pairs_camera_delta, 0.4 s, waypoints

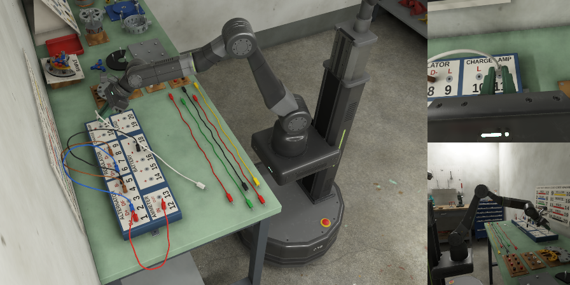R -409 -92 1528, -65 69 32, -41 -67 62, 11. Base. Camera 1146, -1 -67 -74

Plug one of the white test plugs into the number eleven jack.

position x=+0 y=+8 z=+9 rotation rx=+0.3 ry=+0.4 rz=-0.4 grip=-11 | base forward=+0 left=+0 turn_left=+0.0
